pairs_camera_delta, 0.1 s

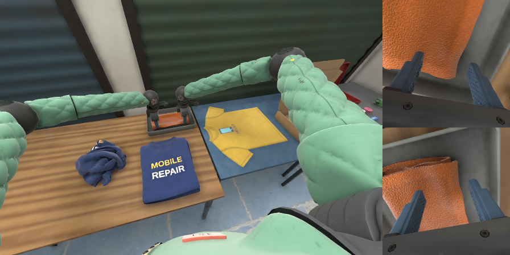R -53 -65 962, -2 64 77, 25 75 -62, 61. L -236 -33 930, -2 64 77, 25 75 -61, 61. Base. Head -14 46. Camera 1506, 0 -69 -72

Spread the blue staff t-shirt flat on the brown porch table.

R: position x=+2 y=-15 z=-28 rotation rx=-1.1 ry=+0.3 rz=-0.3 | L: position x=+2 y=-16 z=-27 rotation rx=-1.1 ry=+0.4 rz=-0.3 | base forward=+0 left=+0 turn_left=+0.0
